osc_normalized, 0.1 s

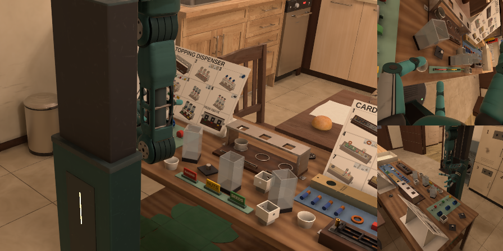R 283 140 151, 57 -58 -57, -42 -81 41, 118, tips 0 -42 152, 100 58 134, -39 22 152. Base. Camera -810 -867 883, 70 57 -43, 65 -76 6

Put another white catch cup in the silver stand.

[0.000, 0.000, -0.054, 0.000, 0.000, 0.000, -0.60, 0.000, 0.000, 0.000, 0.000, 0.000, 0.000, 0.000, 0.000, 0.000, 0.000, 0.000, 0.000]
